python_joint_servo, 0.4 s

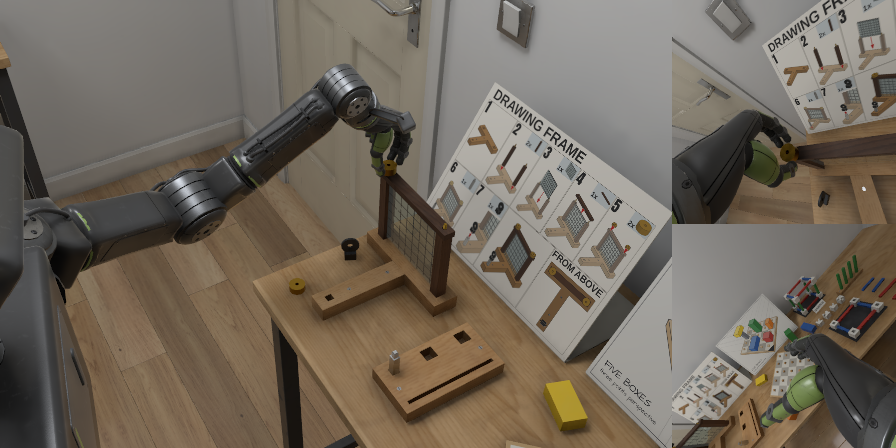R joints 9 72 9 131 -114 56 -69, 469 -267 349, 46 81 -37, 78 -57 -26, 96, tips 15 -12 123, 21 106 124, 4 106 125, -13 107 122, -28 104 102. L joints 56 32 -11 64 15 -86 24, 636 463 199, 0 -1 -100, -84 -55 0, 30, tips 15 -25 124, 24 -70 125, 5 -69 125, -10 -40 58, -22 -41 53. Torso joints 443. Base. Camera 199 -535 1052, 24 70 -68, 94 -33 -1
right.servo_j([0.154, 1.258, 0.163, 2.279, -1.988, 0.973, -1.196])
right.gripper.move(0.096)
right.move_thumb(0.015, -0.012, 0.123)
right.move_index(0.021, 0.106, 0.124)
right.move_middle(0.004, 0.106, 0.125)
right.move_ring(-0.013, 0.107, 0.122)
right.move_little(-0.028, 0.104, 0.102)
left.servo_j([0.986, 0.557, -0.187, 1.124, 0.254, -1.495, 0.420])
left.gripper.move(0.030)
left.move_thumb(0.015, -0.025, 0.124)
left.move_index(0.024, -0.070, 0.125)
left.move_middle(0.005, -0.069, 0.125)
left.move_ring(-0.010, -0.040, 0.058)
left.move_little(-0.022, -0.041, 0.053)
torso.move(0.443)
base.move(0.000, 0.000, 0.000)

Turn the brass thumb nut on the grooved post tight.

right.servo_j([0.153, 1.258, 0.166, 2.281, -1.988, 0.973, -1.196])
left.servo_j([1.162, 0.386, -0.258, 0.837, -0.187, -1.706, 1.108])
left.gripper.move(0.024)
left.move_thumb(0.015, -0.027, 0.124)
left.move_index(0.024, -0.068, 0.125)
left.move_middle(0.006, -0.067, 0.125)
left.move_ring(-0.010, -0.040, 0.066)
left.move_little(-0.021, -0.040, 0.060)
